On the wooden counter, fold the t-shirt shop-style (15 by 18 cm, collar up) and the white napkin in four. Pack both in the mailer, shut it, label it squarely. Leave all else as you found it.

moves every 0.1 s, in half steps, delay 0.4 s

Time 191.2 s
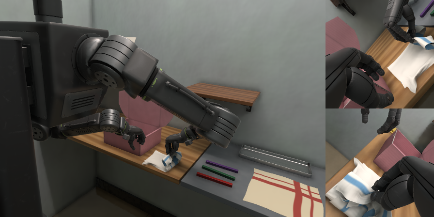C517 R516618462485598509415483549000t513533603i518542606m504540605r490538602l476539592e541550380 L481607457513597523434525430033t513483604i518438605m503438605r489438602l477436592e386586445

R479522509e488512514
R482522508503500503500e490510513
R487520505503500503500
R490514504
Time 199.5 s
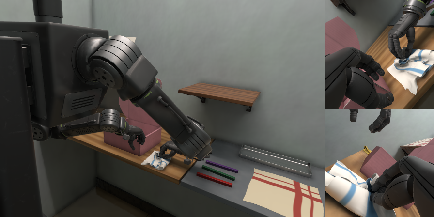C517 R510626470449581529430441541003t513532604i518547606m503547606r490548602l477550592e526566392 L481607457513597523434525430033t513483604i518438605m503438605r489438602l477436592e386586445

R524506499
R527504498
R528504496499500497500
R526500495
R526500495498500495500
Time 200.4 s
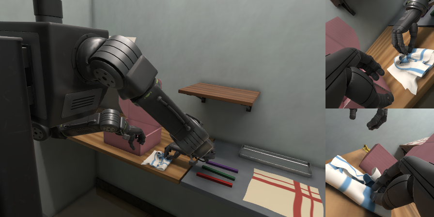C517 R516627470450581529430442541003t513532604i518547606m503547606r490548602l477550592e525565397 L481607457513597523434525430033t513483604i518438605m503438605r489438602l477436592e386586445

R517474485489500480500
R513466484486500475500
R511458483486500475500
R509458484486500475500
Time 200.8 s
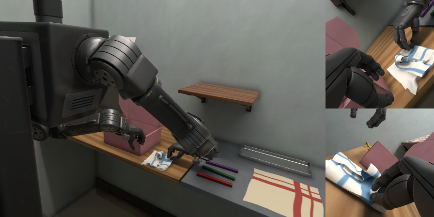C517 R520626469453584527428446542003t513532604i518547606m503547606r490548602l477550592e527563397 L481607457513597523434525430033t513483604i518438605m503438605r489438602l477436592e386586445

R505462487489500478500
R502470490492500484500
R500482494494500489500
hold
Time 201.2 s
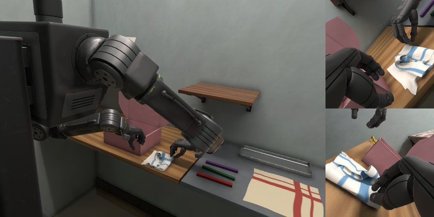C517 R523622466463591521422457546003t513532604i518547606m503547606r490548602l477550592e534559389 L481607457513597523434525430033t513483604i518438605m503438605r489438602l477436592e386586445

hold
hold
hold
R490500503499500497500t500497500i500503499m500502499r500503500l500502500
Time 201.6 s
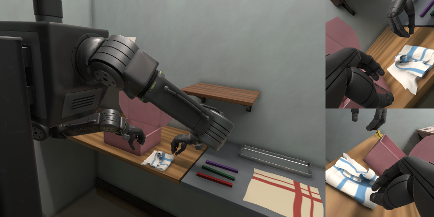C517 R524617465473595516418468548003t513532604i518547606m503547606r490548602l477550592e538554384 L481607457513597523434525430033t513483604i518438605m503438605r489438602l477436592e386586445

R480500507t500492500i500508499m500508499r500508500l500507500
R469498511496500494500t500487500i500513500m500513500r500509500l500512500
R462498515495500491500t500484500i500516500m500515500r500512500l500513501
R455498516494500489500m500511500r500511500l500511500
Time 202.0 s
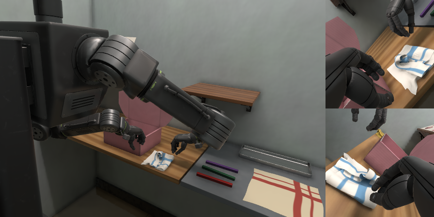C517 R524616464474595515418469548003t513532604i518547606m503547606r490548602l477550592e539553384 L481607457513597523434525430033t513483604i518438605m503438605r489438602l477436592e386586445

R451500519493500486500i500506500m500506500r500509500
R449498518493500486500e503488519
R452498517493500486500
R457498515494500489500
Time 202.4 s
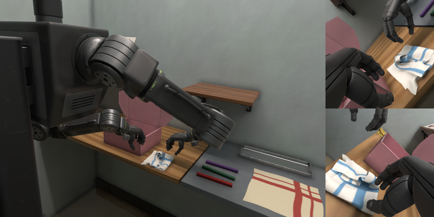C517 R520616466477596513417473549032t513517604i518562605m503562605r490560602l476563592e539553384 L481607457513597523434525430033t513483604i518438605m503438605r489438602l477436592e386586445

R462500513494500489500
R468504511494500489500
R475508507494500489500
R481514505496500490500
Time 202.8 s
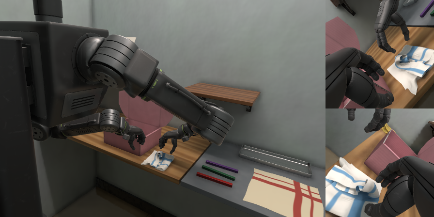C517 R513616469484598509415481550040t513513604i518566605m503565605r490566602l476567592e539552387 L481607457513597523434525430033t513483604i518438605m503438605r489438602l477436592e386586445

R486520503497500492500
R490524503496500494500
R494528500
R496532498497500497500
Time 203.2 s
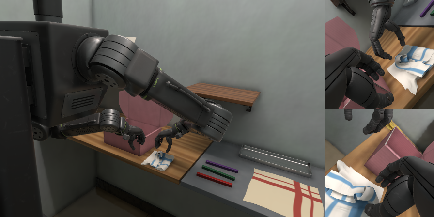C517 R508617471490599506414488550040t513513604i518566605m503566605r490566602l476567592e539551390 L481607457513597523434525430033t513483604i518438605m503438605r489438602l477436592e386586445

R497532497
R498530499
R498524499501500498500
hold
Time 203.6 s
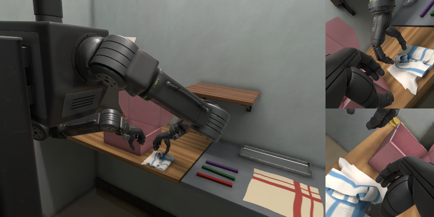C517 R507620471493600504414492550040t513513604i518566605m503566605r490566602l476567592e538552392 L481607457513597523434525430033t513483604i518438605m503438605r489438602l477436592e386586445

hold
hold
hold
R498502499t500503500i500497500m500497500r500497500l500497500
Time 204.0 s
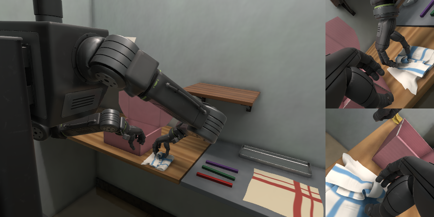C517 R507624471494600503414493550040t513513604i518566605m503566605r490566602l476567592e536554393 L481607457513597523434525430033t513483604i518438605m503438605r489438602l477436592e386586445

R498504499t500506500i500495500m500495500r500495500l500495500
R498506499r500495500l500495500
R498506499t500504500i500495500m500495500r500495500l501495500
R498506499t500504500i500495500m500495500r500495500l501495500
R500506500i500495500m500495500r500495500l500495500
R500508500t500504500i500495500m500495500r500495500l500495500
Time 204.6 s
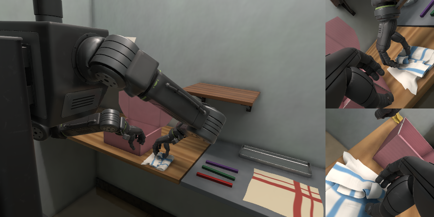C517 R507625471494600504414493550035t513515604i518563605m503563605r490564602l476564592e536554393 L481607457513597523434525430033t513483604i518438605m503438605r489438602l477436592e386586445

Rt500504500i500495500m500495500r500495500l500495500
R498506499t500504500i500495500m500495500r500495500l500495500
Rt500504500i500495500m500495500r500495500l500495500
Rt500504500i500495500m500495500r500495500l500495500
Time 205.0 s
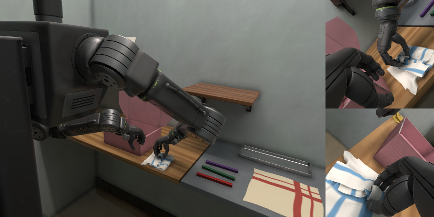C517 R507626471494600504414493550024t513520604i518557605m503557605r490557602l477558592e535554393 L481607457513597523434525430033t513483604i518438605m503438605r489438602l477436592e386586445

Rt500504500i500495500m500495500r500495500l500495500
Rt500504500i500495500m500495500r500495500l500495500
Rt500505500i500495500m500495500r500495500l500495500
Rt500505500i500494500m500495500r500495500l500494500
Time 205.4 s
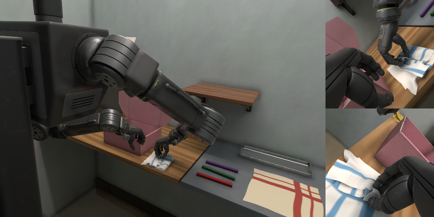C517 R507627471494600504414493550013t513525604i518551605m503551605r490551602l477552592e535555393 L481607457513597523434525430033t513483604i518438605m503438605r489438602l477436592e386586445

Rt500505500i500494499m500495500r500494500l500494500
Rt500505500i500494498m500495500r500494500
Rt500507500
Rt501511497i499494498m500497499
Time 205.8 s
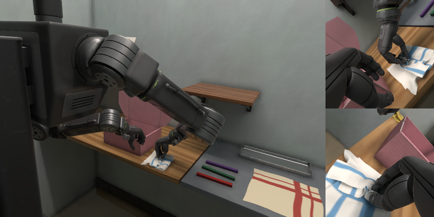C517 R507627471494600504414493550002t513530605i518545606m503544605r490545602l476546592e535555393 L481607457513597523434525430033t513483604i518438605m503438605r489438602l477436592e386586445

Rt503528487i498485493m501492495
Rt506541474i496476487m502487492
Rt508545468i496474484m503486491
Rt508543469
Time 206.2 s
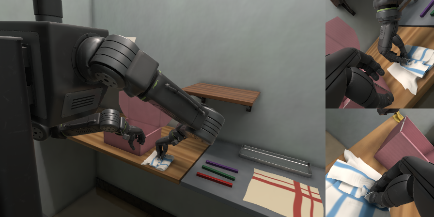C517 R507627471494600504414493550000t512531606i518542605m503540606r489539603l476540592e535555393 L481607457513597523434525430033t513483604i518438605m503438605r489438602l477436592e386586445

hold
R500492500
R501484503500502500500
R502474505501506503500
R504468506501508503500
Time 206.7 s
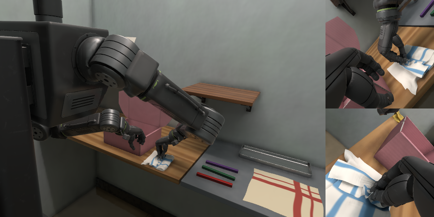C517 R507627471494600504414493550000t512535605i518541605m503539606r490538602l476540592e535555393 L481607457513597523434525430033t513483604i518438605m503438605r489438602l477436592e386586445

R505468509502510505500t507541471
R507470509502512505500e513484495
R503478514504514506500
R499484517504516506500
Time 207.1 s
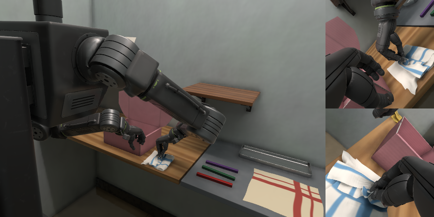C517 R508624472494600504415492552000t512535604i519541605m502540606r490538602l476540592e536554393 L481607457513597523434525430033t513483604i518438605m503438605r489438602l477436592e386586445

R494490521506518507500
R489494526506522507500
R485496526506522507500
R481498525506522507500
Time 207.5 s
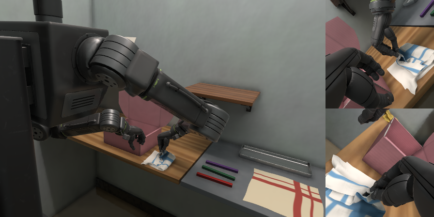C517 R508620474491599506418489557000t512536604i519541605m503539606r490538602l476540592e537552392 L481607457513597523434525430033t513483604i518438605m503438605r489438602l477436592e386586445

R483502521506522507500
R482506518507522505500
R482512517507522505500
R483516515505522504500
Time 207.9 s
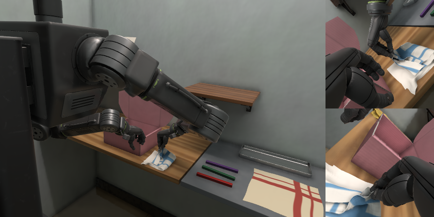C517 R507618478489599510425485565000t512536604i519541605m503539606r490538602l476540592e537552392 L481607457513597523434525430033t513483604i518438605m503438605r489438602l477436592e386586445

R484520513505520504500
R485522511505518504500
R488520508506514502500
R491516507504512502500
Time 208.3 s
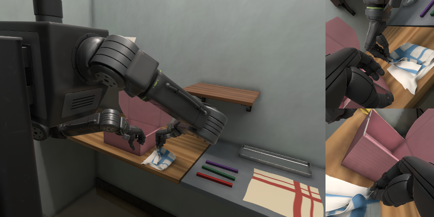C517 R505619481487598514434481573000t512536604i519541605m503539606r490538602l476540592e536554392 L481607457513597523434525430033t513483604i518438605m503438605r489438602l477436592e386586445

hold
hold
hold
hold
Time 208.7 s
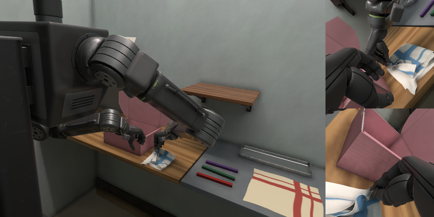C517 R503622483487598518441478578000t513537604i519542605m503539606r490538602l476540592e535556392 L481607457513597523434525430033t513483604i518438605m503438605r489438602l477436592e386586445

hold
hold
hold
hold
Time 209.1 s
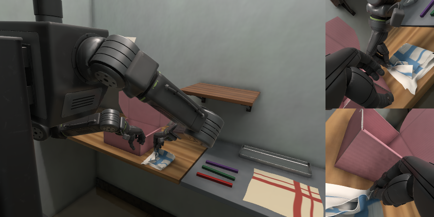C517 R502623484487597518443477579000t513538604i519542606m502540606r490538602l476540592e534557392 L481607457513597523434525430033t513483604i518438605m503438605r489438602l477436592e386586445

hold
hold
hold
hold
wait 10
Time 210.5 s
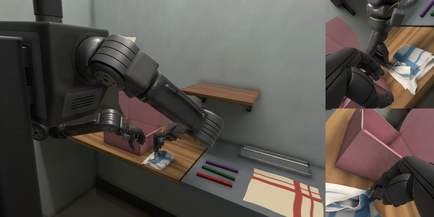C517 R502623484487597518443477579000t513539604i519542606m502540606r490538602l476540592e534557392 L481607457513597523434525430033t513483604i518438605m503438605r489438602l477436592e386586445

hold
hold
hold
hold
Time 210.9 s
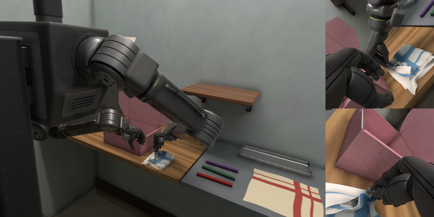C517 R502623484487597518443477579000t512539603i519542606m502540606r490538602l476540592e534557392 L481607457513597523434525430033t513483604i518438605m503438605r489438602l477436592e386586445

R497506497500498500500
R495510496
R494516493502496501500
R494518493502496501500
R494518493504496502500
R493516495502496501500
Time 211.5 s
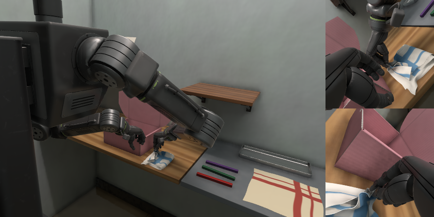C517 R502623483487597518443477579000t512540603i519543606m502541607r490538602l476540592e534557392 L481607457513597523434525430033t513483604i518438605m503438605r489438602l477436592e386586445

R495512496
hold
hold
hold
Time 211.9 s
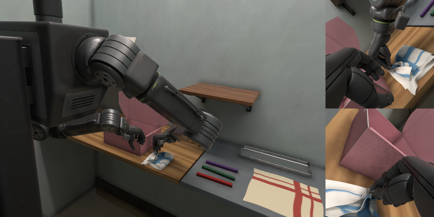C517 R501625483486597519442477578000t512540603i519543606m502541607r490538602l476540592e533558391 L481607457513597523434525430033t513483604i518438605m503438605r489438602l477436592e386586445

hold
hold
hold
Rt506533477i495476487m503487492r500502500l500502500
Rt503516490i497489494m502498496r499507500l499507501
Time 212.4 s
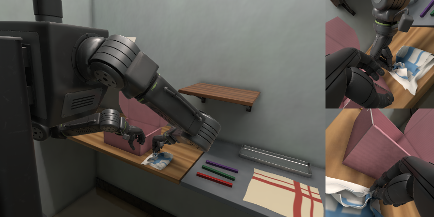C517 R501627482486597519441476577000t512540603i519543606m502541607r490538602l476540592e532559391 L481607457513597523434525430033t513483604i518438605m503438605r489438602l477436592e386586445

R500500500502500501500t501493500i498505499m501510499r499517502l500513500
R500498500t500484502i500512501m500512500r499515500l500516500
R500496500t501481503i499509499m501512499r501510500l501510499
R501494498501500503500t501486501i500508499r501503499
R503488499503498503500t500496500i500502499m501503499
R505482498503496503500m500499500l500501500
R507472499502492501500t500502500
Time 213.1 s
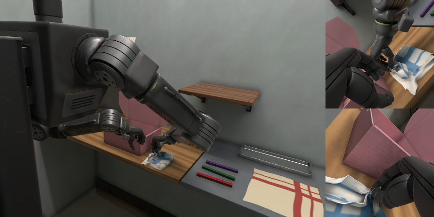C517 R501626483485597520441476577002t512534603i518549606m503549606r488552603l476552592e532560391 L481607457513597523434525430033t513483604i518438605m503438605r489438602l477436592e386586445

R510466497502488501500i500499500
R510466496502484501500t500501500
R511470494502484501500
R513478488502482501500
